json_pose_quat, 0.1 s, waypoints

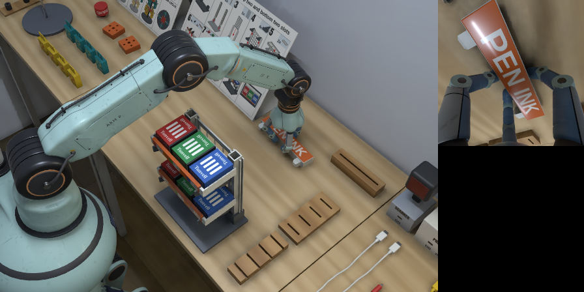R 603 -149 866, -1 -1 -100, 49 -87 0, 40, tips 0 -26 144, 30 19 147, -21 5 143. Base. Camera -137 -778 2062, 38 48 -79, 77 -63 -1
{"arm": {"position": [0.603, -0.149, 0.866], "rotation": [0.003, 0.967, 0.255, -0.007], "gripper": 0.040, "thumb": [0.000, -0.026, 0.144], "index": [0.030, 0.019, 0.147], "middle": [-0.021, 0.005, 0.143]}, "base": [0.000, 0.000, 0.000]}

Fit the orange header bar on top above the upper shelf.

{"arm": {"position": [0.604, -0.150, 0.867], "rotation": [-0.003, 0.966, 0.259, -0.006], "gripper": 0.025, "thumb": [0.000, -0.016, 0.140], "index": [0.007, 0.001, 0.136], "middle": [-0.007, 0.012, 0.140]}}
